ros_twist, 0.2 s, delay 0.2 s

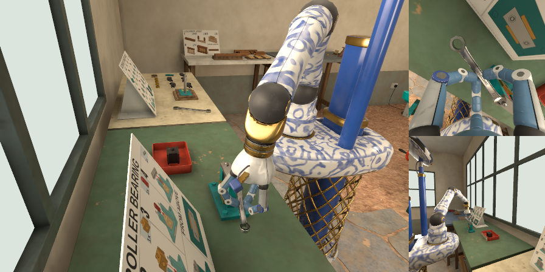R 427 400 103, 8 -2 -100, 26 -97 4, 7, tips 0 -8 133, 17 10 134, -7 2 133. Base. Camera 624 802 508, -21 -86 -46, -97 22 2

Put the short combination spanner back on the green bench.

twist: {linear: {x: 0.001, y: 0.017, z: 0.035}, angular: {x: 0.00, y: 0.00, z: 0.00}}
gripper: {position: 0.000}
thumb: {thumb_x: 0.000, thumb_y: 0.000, thumb_z: 0.000}
index: {index_x: 0.000, index_y: 0.000, index_z: 0.000}
middle: {middle_x: 0.000, middle_y: 0.000, middle_z: 0.000}
cmd_vel: {linear: {x: 0.000, y: 0.000}, angular: {z: 0.00}}
